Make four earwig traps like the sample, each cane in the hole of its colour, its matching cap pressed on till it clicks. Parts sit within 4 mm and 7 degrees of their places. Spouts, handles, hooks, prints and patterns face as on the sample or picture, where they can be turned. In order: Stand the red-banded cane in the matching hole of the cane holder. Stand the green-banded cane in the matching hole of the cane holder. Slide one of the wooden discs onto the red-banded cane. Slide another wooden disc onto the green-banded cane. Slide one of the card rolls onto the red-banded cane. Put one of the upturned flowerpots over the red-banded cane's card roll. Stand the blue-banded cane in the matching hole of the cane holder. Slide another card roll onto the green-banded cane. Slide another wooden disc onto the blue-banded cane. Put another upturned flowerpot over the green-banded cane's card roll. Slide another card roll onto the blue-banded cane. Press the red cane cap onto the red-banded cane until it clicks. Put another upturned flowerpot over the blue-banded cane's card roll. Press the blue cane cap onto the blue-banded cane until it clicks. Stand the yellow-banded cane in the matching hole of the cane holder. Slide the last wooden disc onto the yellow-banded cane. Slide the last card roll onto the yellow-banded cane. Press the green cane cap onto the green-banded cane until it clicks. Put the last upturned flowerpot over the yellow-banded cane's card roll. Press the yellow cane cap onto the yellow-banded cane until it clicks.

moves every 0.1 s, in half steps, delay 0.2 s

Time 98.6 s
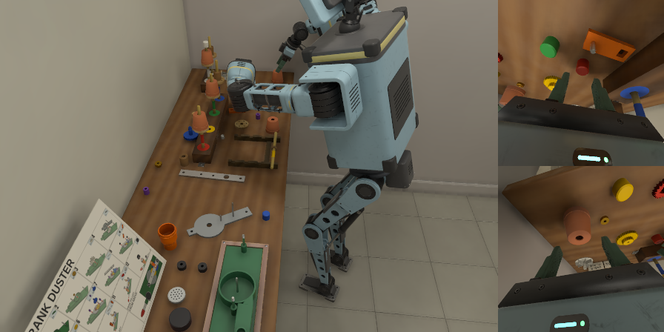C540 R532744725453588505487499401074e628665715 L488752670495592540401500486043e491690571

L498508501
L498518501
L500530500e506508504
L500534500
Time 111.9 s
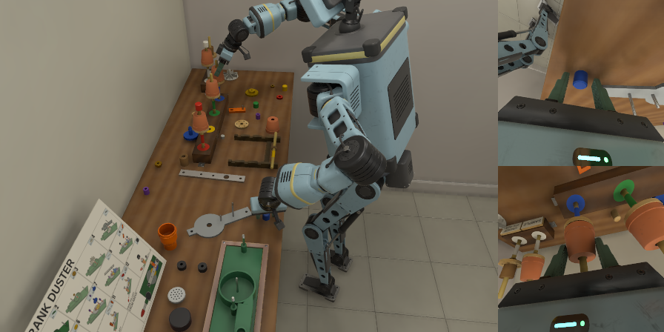C540 R461718666453588505488499401052e558653686 L510761490495591541401501486043e564659441

L500500500500500500460
L500500500500500500460
hold
hold
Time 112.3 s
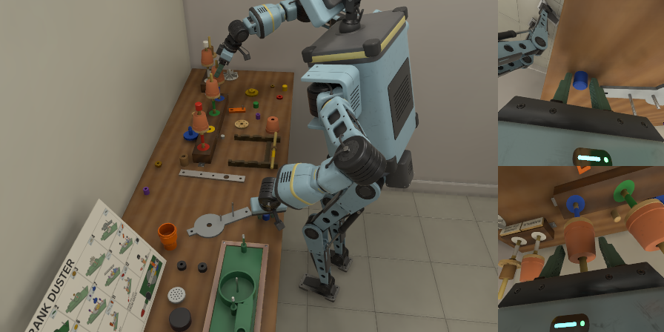C540 R461718666453588505488499401075e558653686 L510761490495591541401501486025e564659441

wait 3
R500498500
hold
R500498500
hold
hold
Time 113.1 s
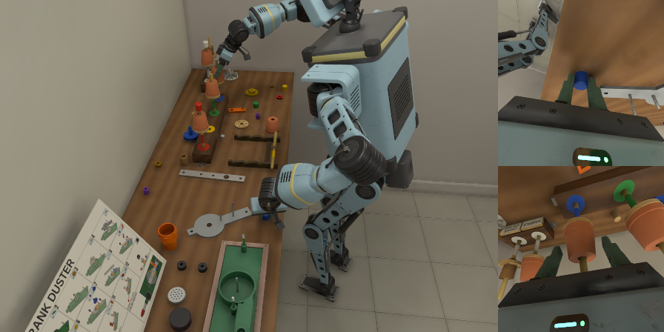C540 R461718666453588505488499401075e558653686 L510761490495591541401501486025e564659441

R504488500 L500488500
R512478498499502498500 L498474501
R523466492499506496500 L493462509e516490503
R534462483499510492500 L483454517
R542466474497516486500e506460493 L468442533
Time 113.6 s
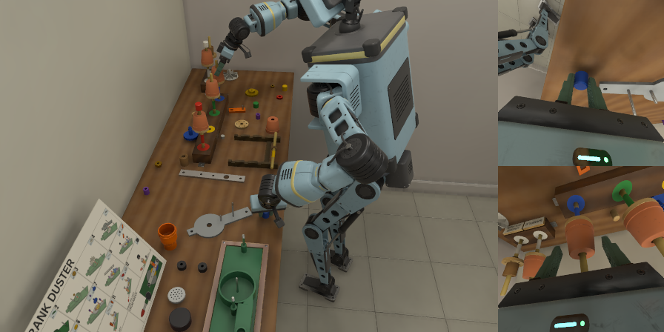C540 R464713665455589506485499401075e560650687 L508755491495591541401501486025e566657441

R545476466496522482460e499462485 L457432546
R548490457494526479460e493472481 L449428559
R553500448494526477460e491480480 L450430567
R552502445492528477474 L450430574501500502500
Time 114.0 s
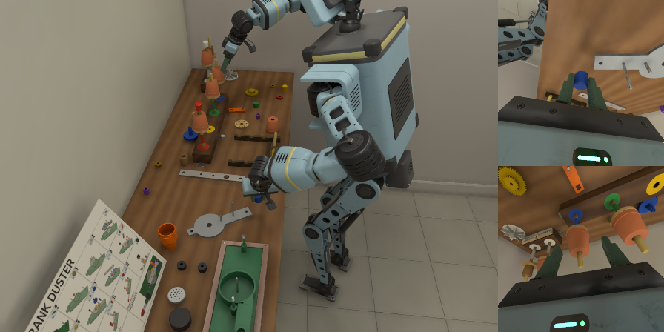C540 R474709657469595509469498405052e560643685 L499740501496591540401501486025e562655441

R551508443492528477500 L451434576e432514500
R551516441490528478500 L453438579500496500500e422520503
R548516440489528481500 L454438583500492500500e414520508
R544518441486528480500 L455442587503490501500e407518515
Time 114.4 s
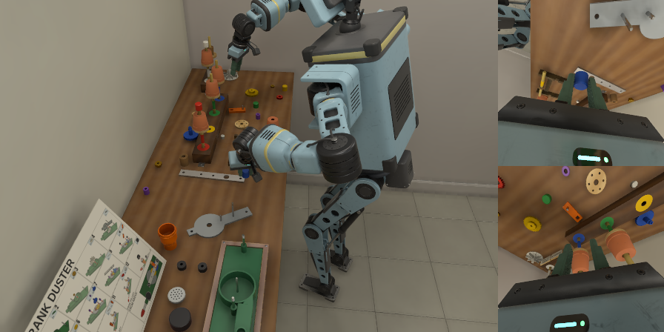C540 R484710646484598507452499412034e557641681 L490728516495591540401501485025e547658441

R543520437486528480500 L456446589503490501500e399520522
R540522436486530480500 L459448592500490500500
R538522437485530482500 L460450594500488500500
R538526437483528483500e491516493 L463454597500488500500
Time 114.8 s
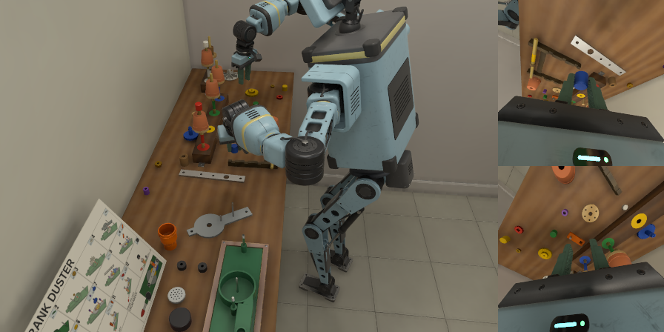C540 R493714632500600499434499425034e554643677 L481715535492591540402501478025e525662446

R538526437482528485500e492516495 L466456598502488499500
R536526436482528485500e492520496 L468460599503490501500
R533528434480528486500 L469464601500490500500
R531528433479528489500 L470464603500488500500
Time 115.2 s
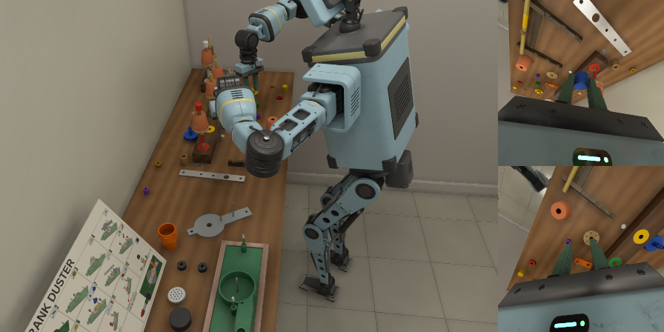C540 R501720619510598486419500441034e552647676 L474706556489591539405501470025e501665460

R530530436479528489500 L473468606500488500500
R530530436479528489500 L476470607501490502500e428492605
R527528435479528491500 L477472606501490502500
R527530435478528491500e497528503 L479476606501490502500
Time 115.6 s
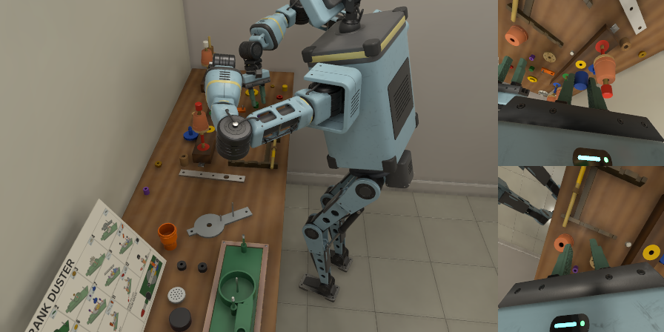C540 R508726605514594468409500459034e551654676 L468699579486592537407501463025e483666482

R525532435476530494500 L482480607500490500500
R523532436476530494500 L483482609500490500500
R521530435477528496500 L485482610501488502500e479482610
R519534435478528498500 L488486611503488501500e487482609
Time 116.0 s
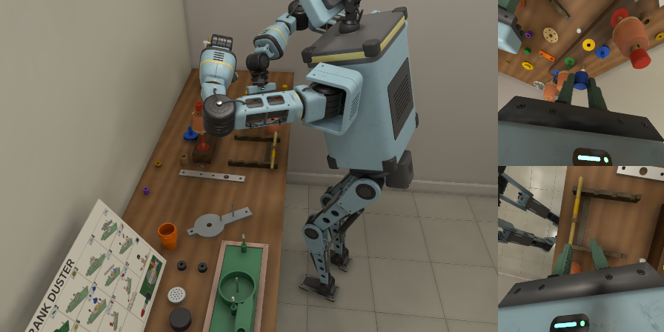C540 R513732590510586451402500480034e550660677 L464694601483592535410500456025e474664507

R518534438476528498500 L490488610503490501500e495484608
R516538441476528498500 L490496610500490500500e503488612
R512532445479526501500 L490492612501490502500
R514534450484520502500 L492498612501490502500
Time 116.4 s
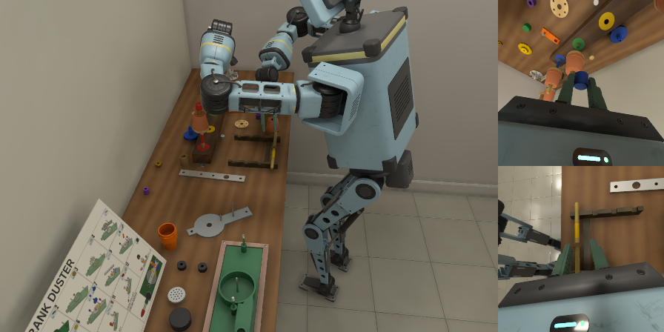C540 R517739577500576436400501501034e549667675 L462692625479592534414500448025e472660531

R514534457487516500500 L494502611503488501500
R510528469492510501500 L496504610502490499500
R506520481 L498506605500490500500
R504512492 L498508592501494502500
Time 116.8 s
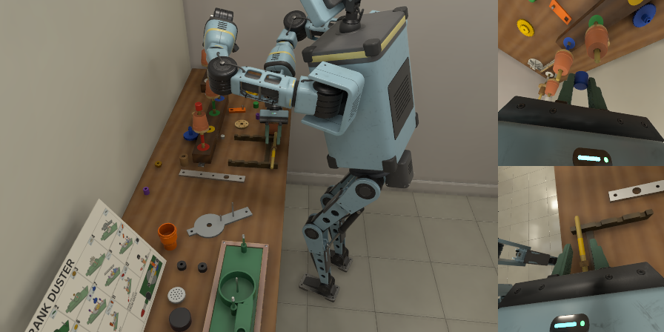C540 R519746568492570429401501512034e546667669 L461692649477592532419500442025e479658556

L499510577501496502500
L499508554503498501500
L497506533
L497504514
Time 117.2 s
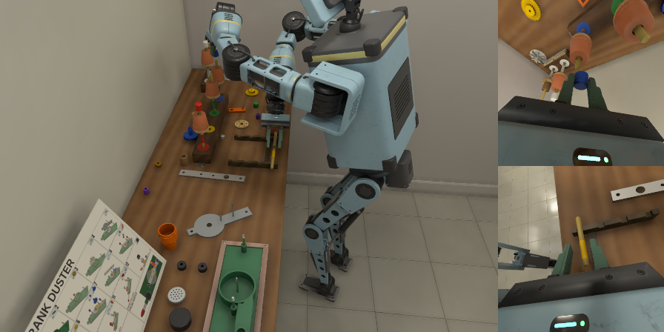C540 R520747567491569429401501513034e545667667 L462693666475592531421499438025e489658573

hold
hold
hold
L497512499
L497524497
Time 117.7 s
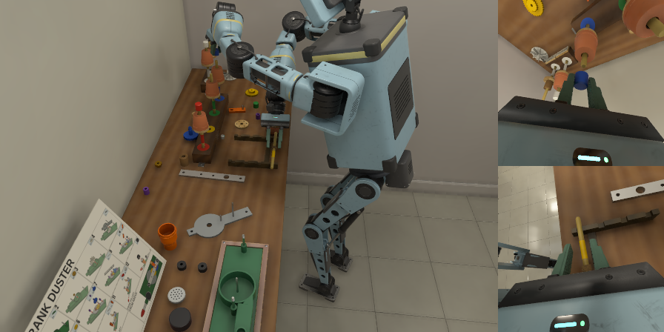C540 R520747567491570429401501513034e545667667 L461694668475591532421499439025e490658575

L497534497e492512496
L497536499e494512496
L500530500
L500524500
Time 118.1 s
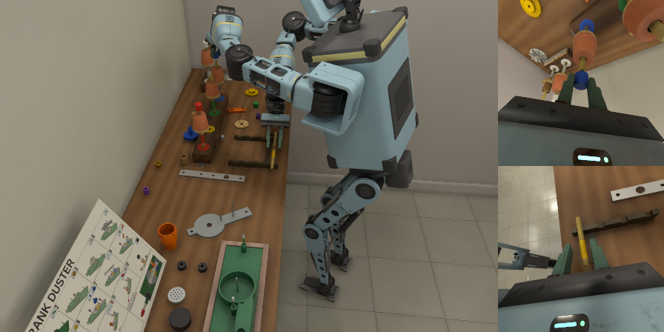C540 R520748567491570429401501513034e545667667 L461700667475591531421499439025e489661574

L500524500
L498526501
L498530501
L496538501
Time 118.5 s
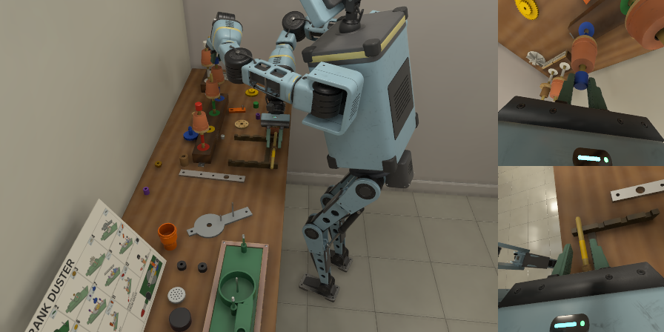C540 R520747567491570429401501513034e545667667 L461704668474591532421500439025e489663574

L496542501
R495502504 L496544501
R495510504
R495520504 L496542500
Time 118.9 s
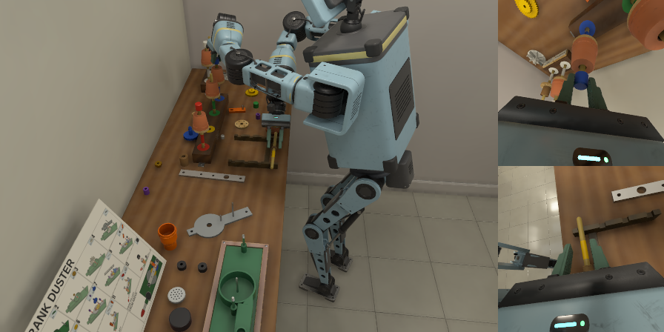C540 R521748566491570429401501513034e545667667 L461704668473590534421500439025e489663574

R494534502 L495532498
R494542502e497528492 L497518497
R495536504e497524492 L499508496
R495524504e500516496 L499502498
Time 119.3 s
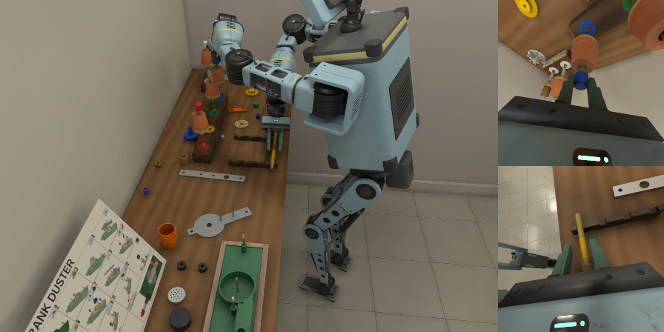C540 R520753566492570429401501513034e544673666 L461704668474591533421500439025e488663574

R498512501e501508497 L499500498
Re501502497
hold
R500500500500500500467 L499500498498500501518
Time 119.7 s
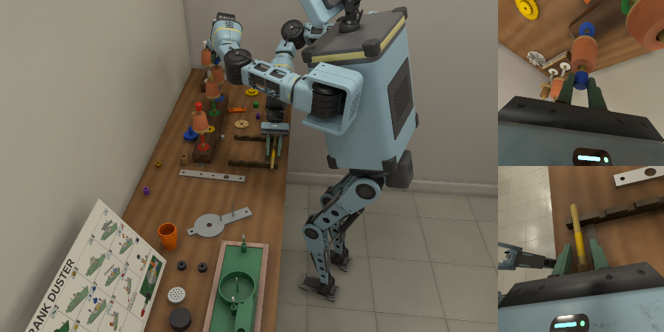C540 R520758567491570429401501513034e544675666 L461704667475591532421500439025e488663574

hold
hold
hold
hold
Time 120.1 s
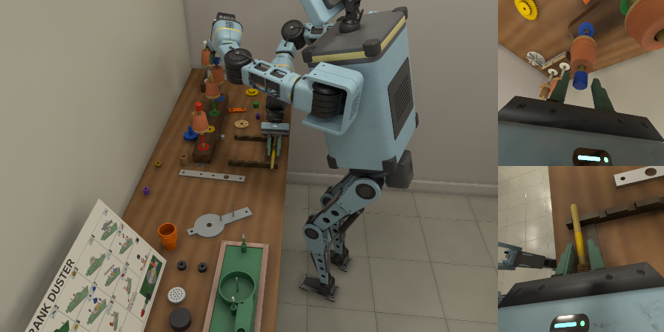C540 R520758567491570429401501513012e545675666 L461704667475591531421499439043e489663574

hold
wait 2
R500488500 L500490500
R500474500 L501476497
R501460502503496501500 L497458491500504500500
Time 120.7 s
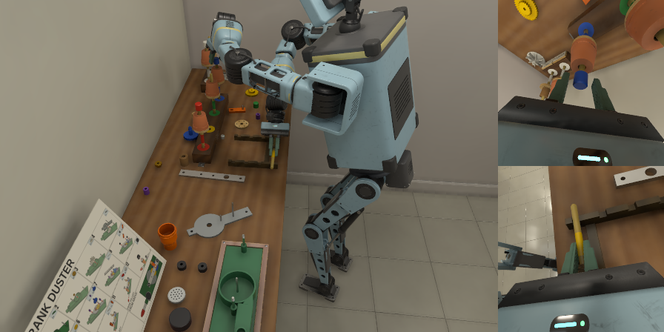C540 R520757567491570429401501513011e545675666 L461703667475592531421499439043e489662574

R501456502506492500500 L489452483499508498500
R498458507512488498500 L479456472499514498500
R496466512518484498500 L471470462499520498509
R492468518523478498500 L458486449497528499500e472494453
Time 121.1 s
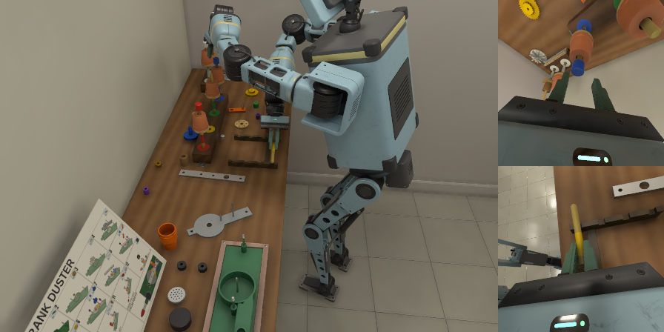C540 R520747568496574433400500506011e545669668 L458693663478592533416499445043e487658571

R487466522526474501500 L453496443497534499500
R484466525526472501500 L451510437497536499500
R479470529527472503500 L454520434497536499500
R477474530527474505500 L458528432497538499500
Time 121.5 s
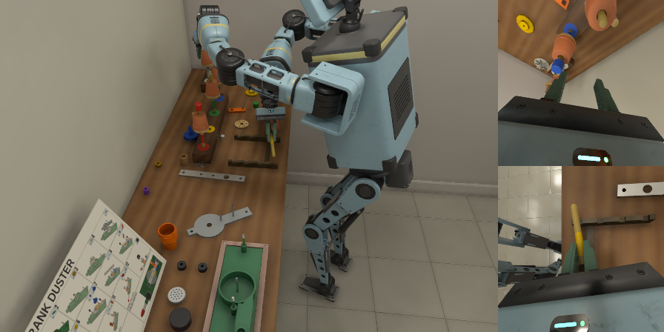C540 R517741572506584446401500490011e544664666 L449692652486592535407500464052e481659560

R473474531526474507500 L460532432496538500500
R471476530526472507500 L464536432496538500500
R469478531526474507500e491464465 L466538431496536500500
R467480531525474510500 L470542430497536499500e486518456
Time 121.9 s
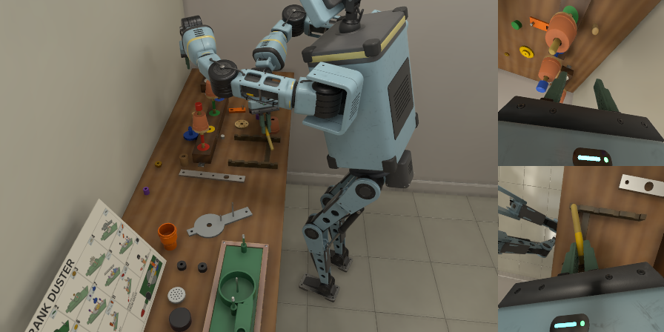C540 R511736579510593465405499470011e542657660 L441699638497593536400500491052e476664550

R464480530526474512500 L472542429497538499500
R462480531526474512500 L476542430496538501500
R460484530524472513500 L478548429496538501500
R457486529523472515500 L480546429496538501500
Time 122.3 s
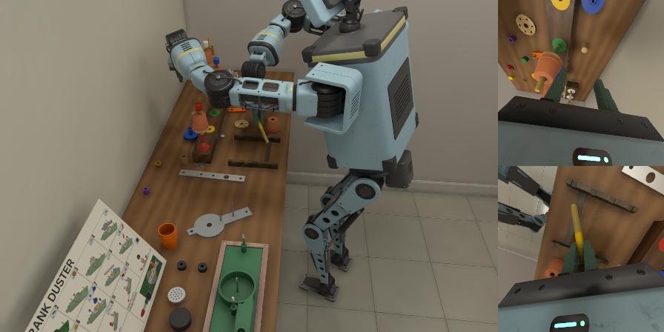C540 R504731585508599485412500452011e541650653 L435708623507594533402500519052e474668541

R457486527521474516500 L482546428496536501500
R456488525521474518500e498496484 L486546428496536501500
R454488526521474518500e495514491 L490548427496538501500
R453488524520472518500e497514497 L493548428496538501500
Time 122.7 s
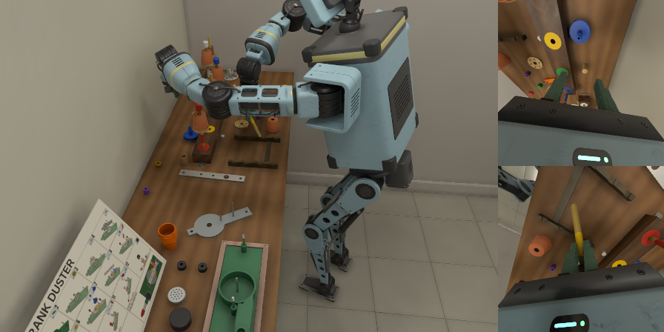C540 R493728592495600504426499433011e540648648 L430718605515595528412500548052e473673533

R451490524518472521500e496516501 L495550427496538501500
R450488521517474522500e499512503 L495546427499536503500
R450494521517474522500 L498552426498536501500
R449492517515474524500 L501548427499538503500
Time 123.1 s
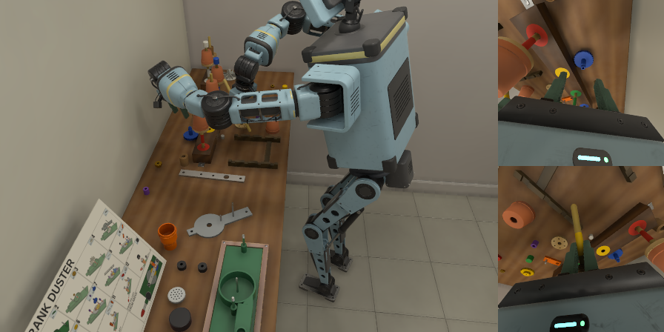C540 R484726596481597513439499421011e540651648 L429728592521595522426500568052e473678524

R449494517513474525500 L505550428497538503500
R448494515513472523500 L508550429497536503500
R448494515511472524500 L507546433497532503500e506510459
R447498513510474526500 L510544441498526501500e507508461
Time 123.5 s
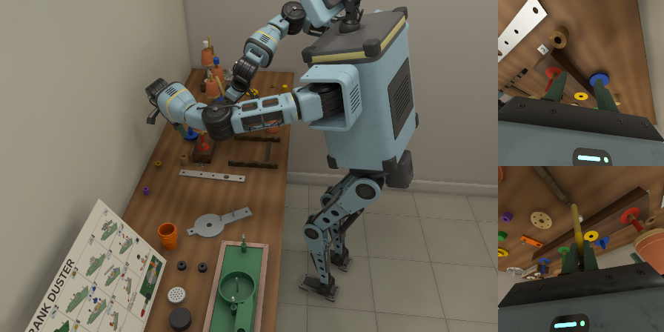C540 R473725600462591518456499410011e540650648 L430738576524596515448500585052e474682515

R447496511508474527500 L511538449500520500500
R450500508507474525500 L507532461
R452498507507474525500e501502508 L502518476501504502500
R454502508504478522500e500506506 L502510489
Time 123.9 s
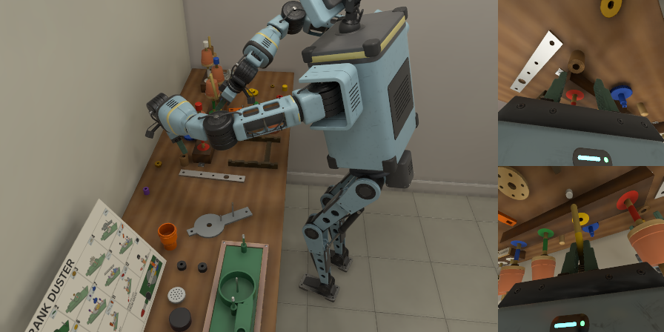C540 R461724602440579513477499403011e540651649 L432747565525596511461500592052e476684508

R459502509502484516500
R467502508502490510500
R475506507502494506500e498524505
R486504503
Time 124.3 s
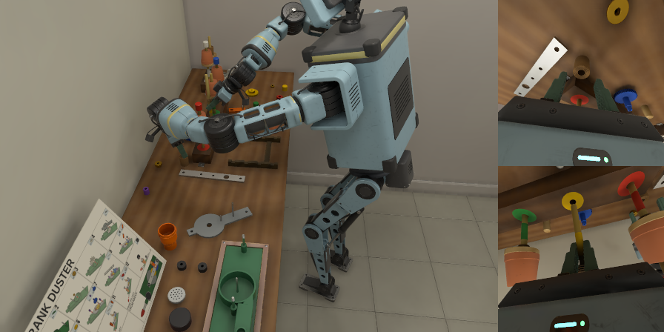C540 R453725604431572508488499401011e540653650 L432748564525596511461500592052e476684506

R494502502
hold
hold
R500510500
R502522499
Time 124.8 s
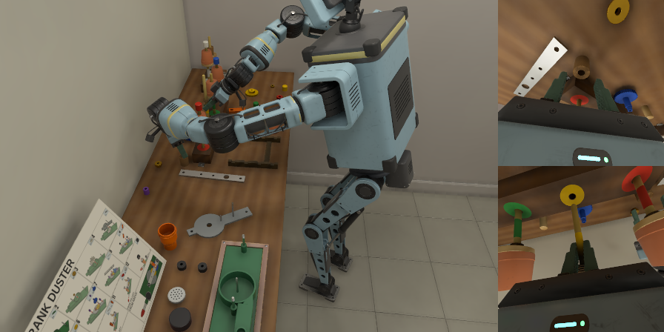C540 R451725605430571507489499401011e540655651 L432748564525596511461500592052e476684506

R502526499498500501500
R500524500e497526503
R498524501e498530505
R500524500e499530503
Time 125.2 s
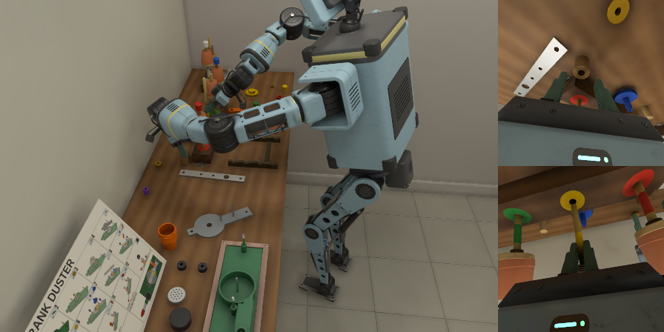C540 R452729604430571507489498401011e539659651 L432748564525596511461500592052e476685506

R500530500e497530497 L500500500
R500538500
R501540497
R499526498500500500522
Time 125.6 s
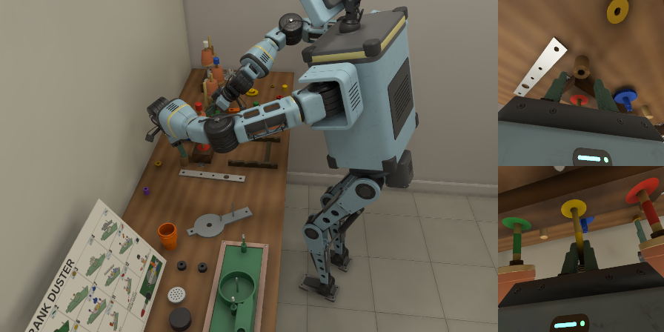C540 R451735605430571507489498401011e539666651 L432748564524596511461500592052e476685506

R502514499
hold
hold
hold
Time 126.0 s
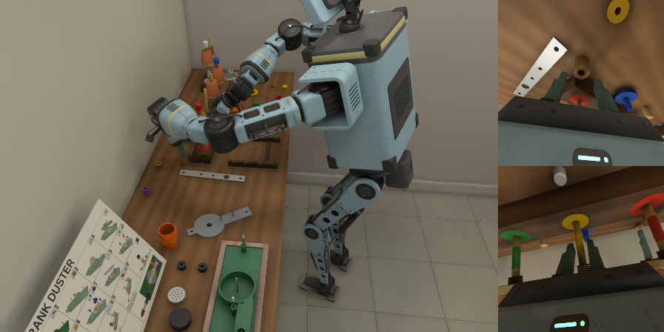C540 R452741604430571507489498401033e539668650 L432748564525596511461500592052e476685506

hold
hold
R508496499
R518490498
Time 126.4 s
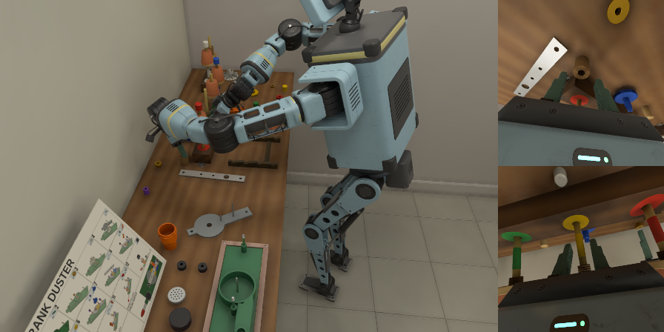C540 R452741604430571507489498401033e539668650 L432748564525596511461500592052e476685506

R531484497500498500500
R542482497499494498500
R550486503500486496500e513468540
R555492512500480494540e519466551
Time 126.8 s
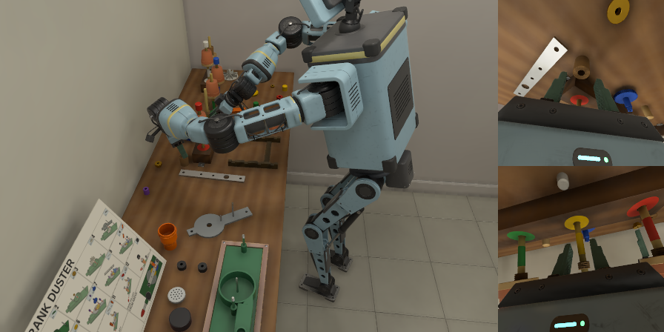C540 R457738604430571506490498401033e540665655 L432748564525596511461500592052e476685506

R564502530501474491540e527470567
R570514545500470489540e535476577
R567524554500468489533
R562532558502468489500
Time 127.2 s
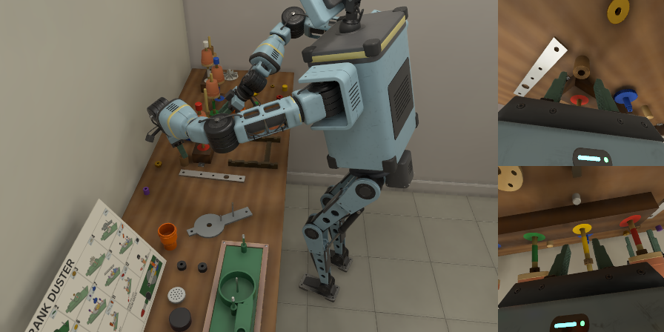C540 R471738609435575493509499400063e546659669 L432748564525596511461500592052e476685506

R553542557502470489500
R542546551503472490500e527492539
R532546539503476490500
R521538528502482493500
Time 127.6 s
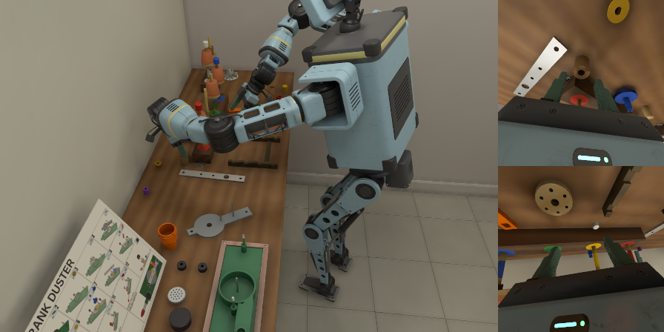C540 R482744620442579482528498404082e553657681 L432748564525596511461500592052e476685506

R511530519501490497500
R509522512
R506512504
R503504501
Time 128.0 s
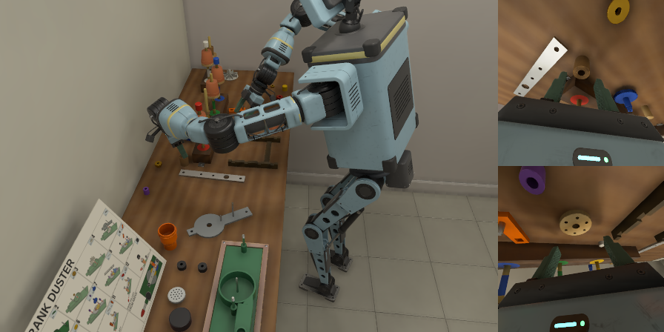C540 R486752625447581476539498408082e555659683 L432748564525596511461500592052e476685506

hold
hold
R500508500499498498500
R501518502
